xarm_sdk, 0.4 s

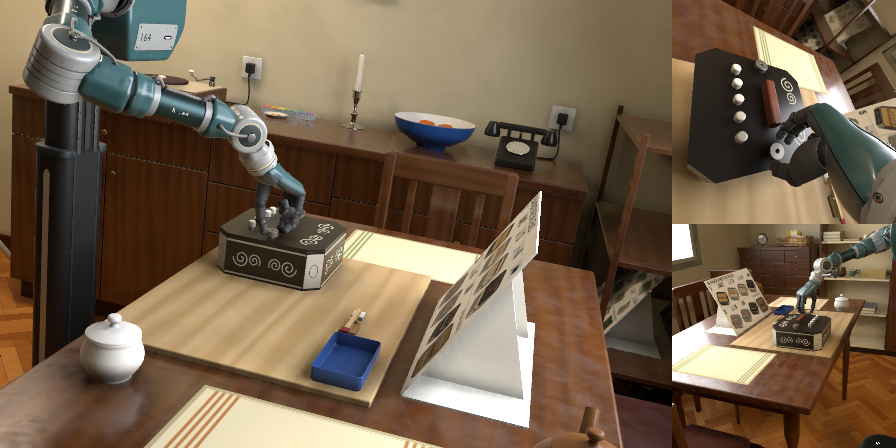R 490 -88 882, 0 -1 -100, 45 89 -1, 31, tips 15 24 124, 24 69 125, 6 70 125, -10 41 66, -21 39 59. Base. Camera 1133 -1366 1321, -36 89 -28, 90 41 13
arm.set_servo_cartesian([490.5, -87.9, 882.1, -179.6, 0.4, 153.4])
arm.set_gripper_position(272)
arm.move_thumb(14.6, 23.7, 124.0)
arm.move_index(23.7, 69.1, 125.0)
arm.move_middle(6.0, 69.6, 125.4)
arm.move_ring(-10.1, 40.5, 65.8)
arm.move_little(-21.5, 38.6, 59.2)
base.move(0.0, 0.0, 0.0)

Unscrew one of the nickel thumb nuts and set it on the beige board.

arm.set_servo_cartesian([489.1, -88.6, 878.8, -180.0, 0.4, 114.1])
arm.set_gripper_position(273)
arm.move_thumb(14.7, 23.1, 124.0)
arm.move_index(23.8, 69.8, 125.0)
arm.move_middle(6.0, 69.1, 124.7)
arm.move_ring(-10.2, 40.6, 65.4)
arm.move_little(-21.2, 38.5, 59.0)
base.move(-0.1, -0.1, 0.0)
